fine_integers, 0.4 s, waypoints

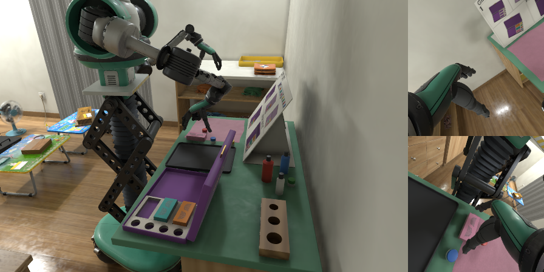R 296 -16 854, -3 -8 -100, -97 23 1, 96, tips 15 -12 123, 24 104 125, 7 106 126, -10 40 66, -22 39 60. L 329 421 1023, -1 1 -100, -98 18 1, 96, tips 15 12 123, 21 -106 124, 4 -106 125, -13 -107 122, -28 -104 102. Base. Camera 400 -1101 1358, -6 89 -45, 100 6 -2
29555,-1596,85438,19035,-24067,742,9600,1530,-1202,12273,2412,10355,12506,654,10637,12556,-986,3997,6581,-2151,3913,5978,32925,42093,102337,-20119,24108,157,9600,1505,1199,12309,2109,-10567,12423,402,-10620,12530,-1253,-10690,12154,-2813,-10437,10222,0,0,0

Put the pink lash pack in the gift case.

29508,-1277,85108,19254,-23977,632,9600,1525,-1196,12274,2422,10551,12490,649,10592,12548,-990,3988,6578,-2076,3872,5922,32913,41963,102421,-20114,24101,157,9600,1502,1198,12309,2111,-10566,12424,402,-10619,12530,-1255,-10691,12154,-2814,-10436,10223,0,-6,2
